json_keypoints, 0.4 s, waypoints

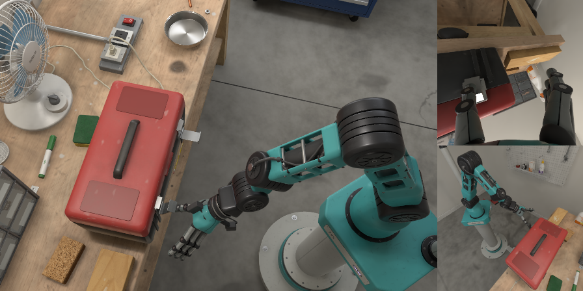R 525 -215 144, 75 -17 -64, 43 86 27, 106, tips 0 -64 122, 19 62 123, 0 62 123, -19 62 123. Camera 592 23 1152, -24 -34 -91, -85 52 3
{"arm": {"points": [435.3, -194.5, 220.6, 498.1, -269.1, 126.5, 552.1, -160.7, 160.7], "thumb": [0.0, -63.8, 121.9], "index": [19.3, 62.4, 123.3], "middle": [0.0, 62.4, 123.3], "ring": [-19.3, 62.4, 123.3]}}

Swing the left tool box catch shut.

{"arm": {"points": [452.7, -210.3, 233.0, 515.6, -285.0, 139.1, 569.5, -176.4, 173.2]}}
